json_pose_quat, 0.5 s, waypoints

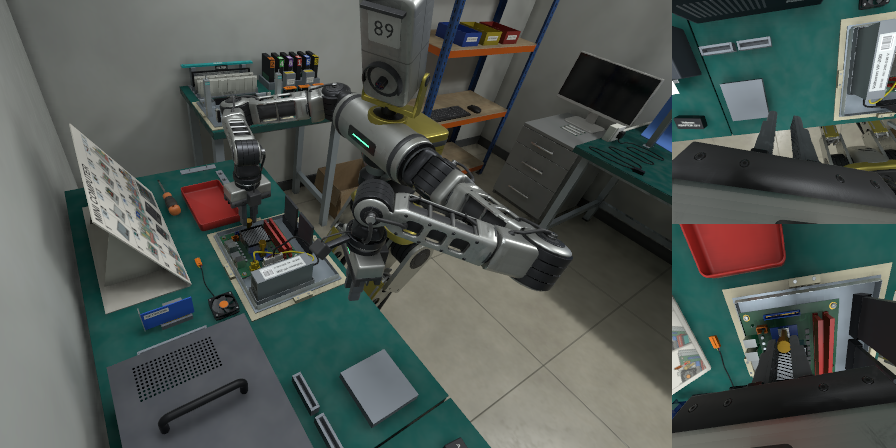R 389 -78 91, 0 0 -100, -100 -9 0, 17. L 340 330 219, 0 0 -100, -34 -94 0, 21. Base. Camera 677 675 777, -47 -60 -64, -84 52 13
{"right": {"position": [0.389, -0.078, 0.091], "rotation": [0.000, 0.739, -0.674, 0.001], "gripper": 0.017}, "left": {"position": [0.340, 0.330, 0.219], "rotation": [0.002, 0.985, -0.172, 0.002], "gripper": 0.021}, "base": [0.000, 0.000, 0.000]}

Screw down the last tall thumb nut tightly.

{"right": {"rotation": [0.000, 0.762, -0.648, 0.001], "gripper": 0.032}}
